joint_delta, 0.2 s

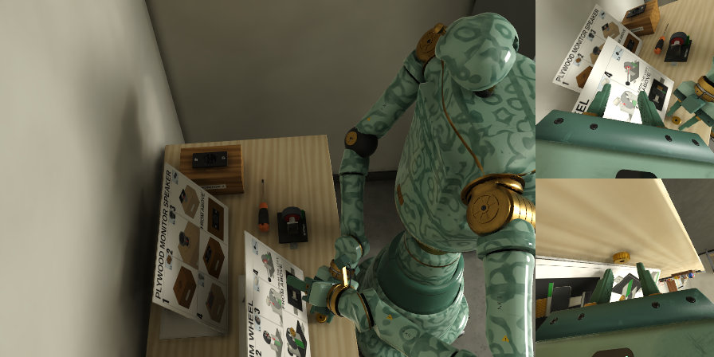R joints 44 -11 -102 58 9 -34 -108, 372 232 34, 43 63 -65, -82 57 1, 41. L joints 40 79 -63 125 64 -20 144, 432 239 270, 61 -59 -53, -74 -18 -65, 48. Torso joints 448. Base. Camera 477 757 1415, 1 -59 -81, -100 4 -5

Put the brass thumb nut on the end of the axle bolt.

R486485498454470534504500 L500500500500501501499500 B500500500
